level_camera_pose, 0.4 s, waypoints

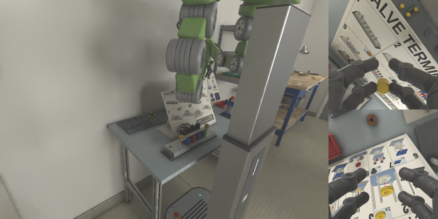R 342 267 1339, 0 100 0, -94 0 -33, 42, tips 19 -29 147, 18 29 147, -18 28 147, -18 -28 147. L 141 278 930, -27 93 25, 5 -25 97, 12, tips 19 14 147, 18 -14 147, -18 -15 147, -18 15 147. Base. Camera 551, 2 40 92, 100 -4 0
R586567585500600500406500467042t500500500i500500500m500500500r500500500 L535570483473593525505475597012t500500500i500500500m500500500r500500500 B500500500

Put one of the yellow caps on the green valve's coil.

L547594468486598511527493596013i500499500m500506498r500493498
